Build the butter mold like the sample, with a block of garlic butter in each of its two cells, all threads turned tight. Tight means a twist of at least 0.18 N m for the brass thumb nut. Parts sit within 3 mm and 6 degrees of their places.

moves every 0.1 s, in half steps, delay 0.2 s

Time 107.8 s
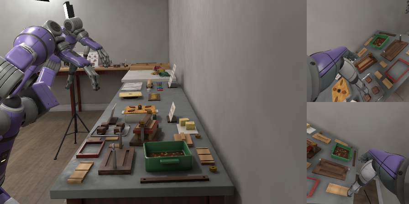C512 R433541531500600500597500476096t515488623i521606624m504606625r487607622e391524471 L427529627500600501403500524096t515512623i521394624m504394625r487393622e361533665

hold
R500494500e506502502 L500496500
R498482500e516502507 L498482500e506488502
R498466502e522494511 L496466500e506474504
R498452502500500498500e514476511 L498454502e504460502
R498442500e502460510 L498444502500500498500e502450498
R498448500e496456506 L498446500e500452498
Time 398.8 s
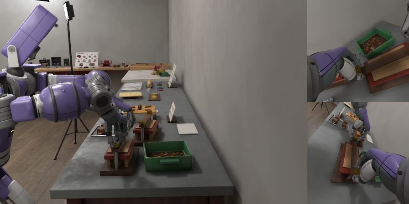C512 R463592518501600500540500591022t516528625i524565625m506565626r490540566e387548468 L465592570500600499400500491025t515472624i524435625m507430625r490460566e422553642

Rt501513497i499497499m500495498r500500497 Lt501496499i499503499m500503499r500500498
Rt500512497i499496499m500494498 Lt501492497i499506498m500505498r500500497
R500500502500522500500t500512497i499495499r500500497 L500500500500522500500i499506498m500505498
R500500502500560500500m500493498r500500497e467486481 L500500500500560502500t501491498i499507498m499506499r500500497
R500500500500590500500 L498500500500590502500t500494499i499506499m500504500r500500497
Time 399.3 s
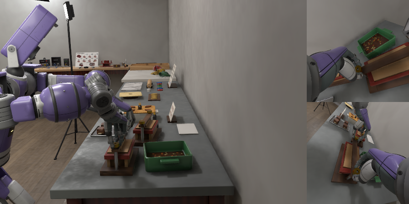C512 R463592518500600500541500591020t516530624i523564625m506565625r490540563e388549468 L465592570500600500400500491020t515469623i524435625m507432625r490459564e423553641

R500500500500598500500r500500497 L498500500498598500500i499505499m500503500
R500500500500598500500 L500500500498598500500t500493498r500500497e486506551
R500500500500596500500r500501497 L500500500498596500500t501491498i499506499m500504499e491498536
R500500500500602500500 L500500498498602500500t501492498i499505499m500503499r500499497
R500500500500602500500 L500500498498602500500t502490498m500503499r500499497
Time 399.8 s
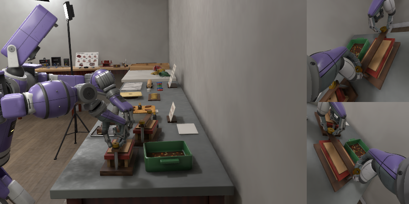C512 R463592518500600499589501546020t515530624i523564625m507565625r490540559e380546464 L465592570500600500417500556020t515469624i524436625m506433625r490459561e420555654

R502500498500606500500m499492497r500501499 L500500498498604500500t502488497m500504499
R502500498500606500500 L500498498500604500500m500503499r500499498
R500500498500612500500 L500500496500612500500t500487496e520492413
R500500498498606500500t501508498i500497499m500495498 L500498496500606500500t500491498i500503499m500502499
R500500500498572500500t500502500i500499500m500498500 L498498496498572500500t500497500i500501500m500501500
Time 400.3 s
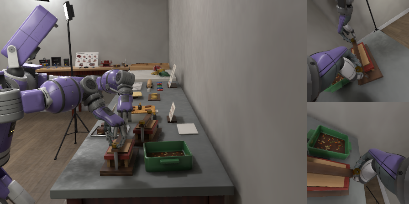C512 R463592518499600500591501458020t515530624i523564625m506565625r490542557e391545470 L465592570500600500492500600020t516470624i523437625m506434625r490458557e421557650

R500500502500522502500t500499500i500501500m500501500 L496498496500522500500t500501500i500499500m500499500r500501501
R498500502500458502500t501499500i500502500m500501500e473494475 L498500498502458500500t499501500m500498500e494500548
R498500500500410502500t501498500i500503500m500502500 L500502500504412500500t499501499i500497500m500497500
R498500500500392502500t501497500i500503500m500502500 L498502504502394500500t499501499i500497500m500497500
R500500498500394500500t500495500i500504500m500504500r500499502 L498500500500394500500t500504500i500494500m500495500r500500502
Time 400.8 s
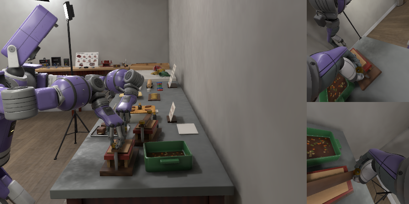C512 R463592518500600500574500433023t515528624i523565625m506567626r490542557e399544477 L465592570500600500522500598024t516473625i523436625m506433625r490459557e423555640

R500502498500396500500r500499505e436506459 L500500500498398500500t499504500r500501505
R500502498502400500500r500498506 L502500500498402500500m500498500r500501506e493488524
R502500498502400500500i500501501r500499506 L502500500500400500500r500501506e500514498
R502500498502402500500r500500505 L502502500500400502500r500500504
R502500498502400500500t500504500i500499500m500496499 L502502498500400500500t500497500i500503500m500502501r500500503
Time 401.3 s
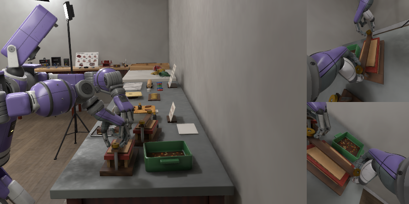C512 R463592518499600499598501518032t515523624i523570625m506571626r490540562e383545465 L465592570500600500437500578033t515477624i523430626m506428625r490460562e419552656

R502498498502400500500t500505500i500494500m500494500r500500502 L502498500500400500500t500495500i500505500m500507500
R500502500502400500500t500505500 L502500500502400500500i500505500m500504500
R502500500502422498500t500499500i500495500m500495500 L502500500502422500500t500496500i500506500m500505500
R502500500500458498500t500503499i500499499m500499499 L500500500502458500500t500496500i500501500m500505500
R500500502498508500500t500508498i500499499m500498498r500500498e496492498 L500500502500508500500t500501500i500502500m500501500
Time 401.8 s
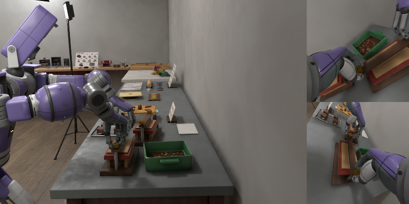C512 R463592518500600500551500586025t516525625i523565626m506566626r490540566e385548466 L466592570500600499400500503024t515473624i524433626m506433625r490460566e422553646

R498500502498560502500t500513497i500497499m500497498r500500497e471484483 L500502502500560500500t501496499i499503499m500501499
R500498502500590500500t500508498i500499499m500499499 L498500502500590500500t500494498i499505498r500500497
R500500504500600498500t502508499i500498500m500499500r500500497 L498500502500598500500t500492498m500502499
R500498504500598498500t503509498i499498499m500498499r500500497 L500498502500596500500t499492498i500505499m500504499r500500497
R500498502500598500500t503510498i499496499m500497499 L500500500498598500500t499492498i500505499m500505498r500500497e491498532
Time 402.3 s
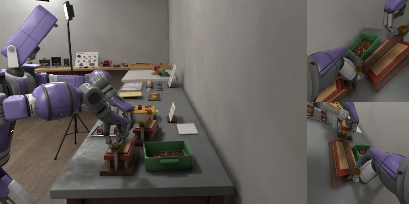C512 R463592518499600499570501571021t513528624i524564625m506563624r490540563e383547465 L466592570500600500404500527022t516471624i523435626m506434625r490460565e421554649

R502500502500600500500t504511497m500496499r500500497 L500498500498602502500t499491497r500500497
R502500504500604498500 L502498500498602502500t500490497i499505498
R502498502500604498500t504512497i499494499m500495499r500501497 L502498500498602500500t500489497i499506498m500506498r500499497
R502498502500608498500 L502498500498606500500
R502498502498612500500r500501498e580492559 L502498500498612500500r500499497e518490413
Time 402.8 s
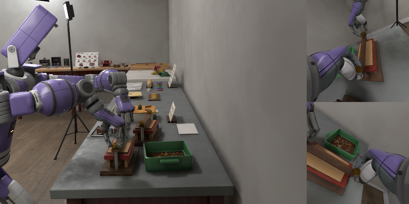C512 R463592518499600500599501483020t513529624i523564625m506564624r490540559e385545466 L465592570499600501467499594020t516471624i524437625m506435625r490460560e419556654

R502498502498602500500t502508498i500496499m500497499 L500496498498602500500t499493498i499504499m500503499r500500499
R502498502498568498500t501502500i500499500m500499500r500500501 L500496498498568498500t500498500i500501500m500501500r500500501
R500498502498516498500t500499500i500501500m500501500r500499501 L498498498500516500500t500501500i500499500m500499500
R500498502498454500500t501499500i500502500m500502500 L498498498502452500500t500501500i500498500m500498500e494502556
R500500502500410500500t501498500i500503500m500502500e440496449 L500500500504408500500t499501499i500497500m500497500
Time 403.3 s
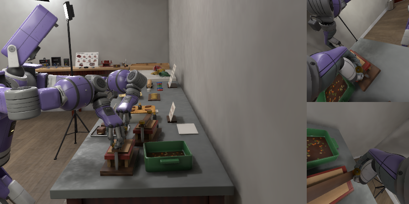C512 R463592518500600500560501420021t513528624i523564625m506564625r490541557e400545479 L466592570500600499542501591021t516472624i524437625m507436625r490459558e423555636

R500500500500394500500t500497500i500503500m500502500 L498500502502394500500t500501499i500496500m500496500
R500498500500394500500t500497500i500503500m500503500 L498498500500394500500t500502500i500496500
R500500498500398500500 L498502500498398500500i500498500
R500500498502400500500t501498500m500503500r500500503 L498502500498400500500i500498500m500499500r500501503e493496524
R500500498502402500500i500501500r500500505 L498500500500402500500t500501500i500498500m500499500r500501505e500522496
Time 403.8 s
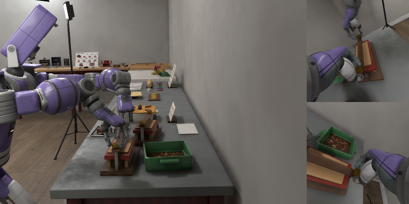C512 R463592518499600499599501486029t513525624i523569625m506568625r490540558e388545468 L466592570500600501465499594028t516475624i524432625m507431625r490459559e420553653

R500500498502402500500i500501500m500502500r500499506 L500500498500402500500t499501500m500499500r500501505
R502500498502402500500t501503500i500497500m500497500r500500506 L502500498500402500500t499497500i500502500r500500505
R502500498502400498500t501505500i500495500m500496500 L502500500500400500500t499496500i500504500r500500503
R500502500502402500500e539506522 L502500500502402500500
R500500502502426500500t500504500i500495500m500496500 L502500500502424500500t500496500i500504500
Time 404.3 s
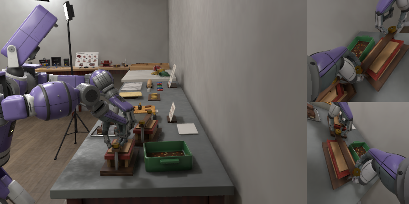C512 R463592518499600499580501559031t514524624i524569625m506570625r490540564e381547465 L465592570500600500409500542031t515476624i524430625m507430625r490460564e420554652

R500498502500460498500t500503500i500499500m500496500 L502500502502460500500i500499500
Rt500502500i500499500m500499500r500500499 L500502502502486500500t500497500
R500500500498496500500t500507498i500497499m500498499r500500497 L498500502i499501500m500501500
Rt500509497i499496498m500497498 Lt501493498i499505499m500504499r500500497
Rt500506498i499497499m500498499r500500497 L500500500500500500500
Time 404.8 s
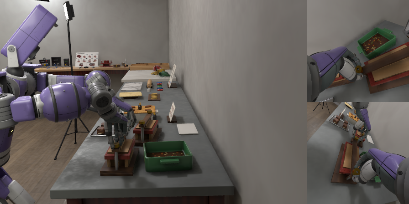C512 R463592518501600500540500592023t516527625i524565626m506565625r490540566e388548468 L466592570500600500400500491025t515471624i524433625m507430625r490460566e422554641

Rt500506498m500498499r500500497 Lt501493498i499506499m500504499r500500497
R500500500500502500500t500507498m500497499r500500497 Lt501493498r500500497
R500500500500530500500t500508498i500496499r500500497 L500500500500528500500r500500497
R500500500500568500500m500496499r500500497 L500500500500568502500
R500500500500594500500t500508498 L500500500498594502500t501492498r500500497
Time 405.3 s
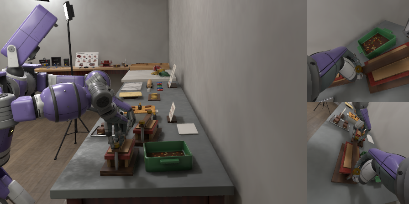C512 R463592518500600499541500591021t516528624i523564625m506565625r490540561e388548468 L465592570500600500400500492021t515470624i523434625m507433624r490460562e422554641

R500500500500598500500t500509498i499496499r500501497 L500500500498600500500t500493499i500505499e485504561
R500500500500596500500t501510498i499495499m500495498 L500500500498596500500t500492498i500506499r500499497
R500500500500598500500t501511498m499494498 L500500500498598500500t501490497m500503499e491498532
R500500500500602498500r500501499 L500500498498600500500t502489497i499507498r500499498
R502500500500606498500 L500498498500604500500r500499499
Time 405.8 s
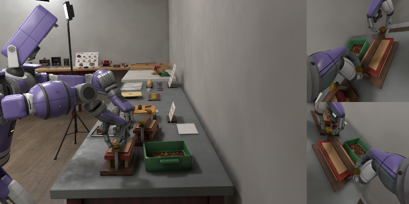C512 R463592518499600499591501542020t515529624i524563625m507565625r490541557e381547464 L466592570500600500420500560021t514470624i524434626m507433624r490460558e419555654

R502500498500608500500t502510497r499501499e561490537 L500498498500606500500t502488497i499507498m500504499
R502500498500610500500 L500498498500608500500r500499499
R500500498500614500500 L498498498498614500500e520488407
R500500500500598500500t501506499i499497499m500497499 L498498496498600500500t500493498i499504499m500501500
R500498500498560502500t500501500i500499500m500499500r501500500 L496498496500562500500t500499500i500501500m500500499r500500501
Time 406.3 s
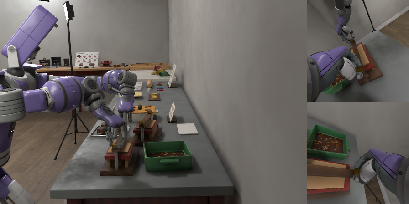C512 R463592518500600500583500445020t515529624i524563625m506565625r489542556e392545471 L466592570500600500507500600020t515470624i524435625m507435624r490458556e421557648

R498500500498504502500t500499500i500501500m500501500 L496498498502504500500t499501500i500499500m500499500
R498500500500442502500t500499500i500502500m500502500 L498498500502442500500t499501500i500498500m500497500e493506566
R498500500502402500500t500498500i500503500m500503500 L500500502502402500500t499500499i500497500m500497500
R498500498500390500500t500497500i500503500m500503500e422502441 L498502500500392500500t500501499i500496500m500496500
R500500498500394500500t500496500i500505500m500503500r500499504 L498502498500396500500t500502500m500498500
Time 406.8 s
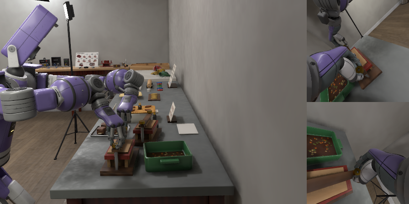C512 R463592518499600500578500437024t515527624i524565625m506567625r490543556e398545476 L466592570500600500517500599025t515474625i524434625m507433624r490458557e422555640

R502500498500398500500i500504500r500499505 L500500500500398500500t500503500i500497500m500500501r500501501
R500500498502402500500i500503500m501502500r500499505 L500500500500402500500m500500501r500502503e495498516
R500500498502400500500r500499506 L500500500500402500500t500502500m500499501r500501505e500524492
R500500498502400500500r500499505 L502502498500400500500r500501506
R502500498502400500500t500505500i500495500m500495500r500499504 L504500498500400500500t500496500i500505500m500504500r500501506
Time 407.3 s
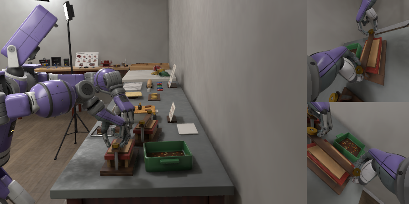C512 R463592518499600499597501523032t515523624i524570625m506570625r490541561e382546465 L466592570500600501433500574031t515476624i524429625m507431625r490459559e419553656

R502500500502400500500 L502502500500400500500
R502500500502406500500i500495500m500495500 L502500500500404500500i500505500
R502500502502432498500t500504500i500495500m500495500e533502519 L502500500502430500500t500501500i500505500m500504500
R502500500t500503499i500499499m500499499 Lt501497500i500501500m499500500
R500500500498526500500t501508498i499498499m500498499r500500498 L500502502502526500500t501493498i499502499m500502499r500499498e497494520
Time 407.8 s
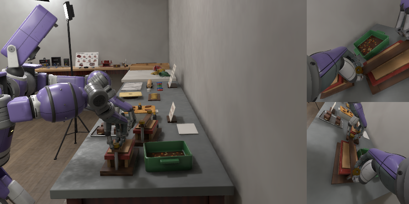C512 R463592518500600499553501585024t515526624i524566625m506566625r490540566e386549467 L466592570500600499400500505025t514474624i524434625m507434625r490460565e422555644

R500500500498572502500t501512497i499496498m500496498r500500497 L498502502500572500500t502489498i499503499m500502499r500500497
R500498502500598500500i499495499 L498500502500596502500t501489498i499503499m500503499
R500498502500600498500t502511497i499493498m500495498r500500497 L500500502500600502500t499489498i500503499m500504499r500500497
R500498502500598498500t503511497r500500497 L502500502498600500500t499491498i500504499r500500497e488504544
R500500502500598500500t503512497m499495498 L504500502498600500500t498489497i500506499m500506498e493496528
